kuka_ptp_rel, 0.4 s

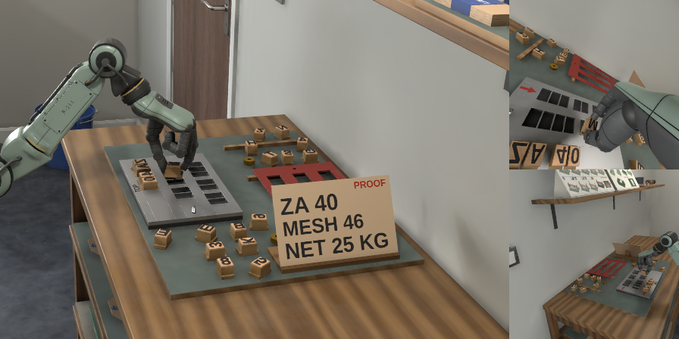R joints 21 2 139 -8 -102 7, 479 -162 93, 2 -3 -100, 84 -54 4, 12, tips 20 34 148, 21 78 150, 8 54 76, -14 52 68. Torso joints 628. Base. Camera -223 -1646 819, 47 78 -41, 87 -50 5

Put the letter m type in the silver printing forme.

PTP_REL {A1 -10.34, A2 0.51, A3 -0.81, A4 3.12, A5 0.73, A6 -2.85}
GRIP(0.0)
